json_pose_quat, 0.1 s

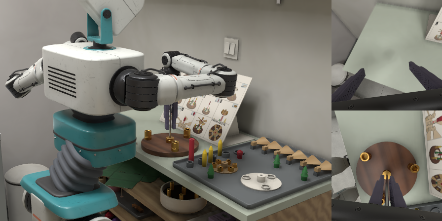R 409 41 86, 0 0 -100, 91 -42 0, 15. L 371 474 159, 47 17 -87, 34 -94 0, 128. Base. Camera -683 -1168 618, 64 72 -28, 75 -66 2
{"right": {"position": [0.409, 0.041, 0.086], "rotation": [0.001, -0.843, -0.538, 0.001], "gripper": 0.015}, "left": {"position": [0.371, 0.474, 0.159], "rotation": [0.044, -0.951, -0.168, -0.255], "gripper": 0.128}, "base": [0.000, 0.000, 0.000]}

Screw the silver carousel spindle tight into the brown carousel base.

{"right": {"rotation": [0.000, -0.703, -0.711, 0.000]}}
